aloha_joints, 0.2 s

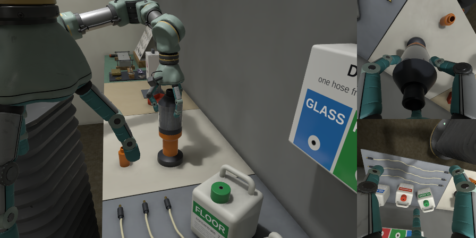R joints -24 133 31 110 -81 92 99, 404 -329 360, 0 0 -100, 0 100 0, 142, tips 0 -82 147, 71 41 147, -71 41 147. L joints 108 40 -110 109 -108 93 -140, 471 197 205, 1 0 -100, -100 -5 -1, 72, tips 0 41 146, 40 -24 146, -39 -22 146. Torso joints 357. Base. Camera 546 -530 526, -5 90 -44, 100 7 2
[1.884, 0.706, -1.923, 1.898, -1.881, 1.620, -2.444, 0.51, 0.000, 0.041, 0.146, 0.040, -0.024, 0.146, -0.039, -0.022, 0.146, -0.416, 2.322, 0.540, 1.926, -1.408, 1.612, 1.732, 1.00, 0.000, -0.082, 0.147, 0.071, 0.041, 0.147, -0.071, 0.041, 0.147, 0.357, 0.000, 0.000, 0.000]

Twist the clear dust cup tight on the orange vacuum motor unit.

[1.894, 0.697, -1.952, 1.893, -1.859, 1.599, -2.729, 0.41, 0.000, 0.033, 0.144, 0.029, -0.016, 0.144, -0.026, -0.017, 0.144, -0.418, 2.324, 0.541, 1.923, -1.407, 1.612, 1.730, 1.00, 0.000, -0.082, 0.147, 0.071, 0.041, 0.147, -0.071, 0.041, 0.147, 0.357, 0.000, 0.000, 0.000]
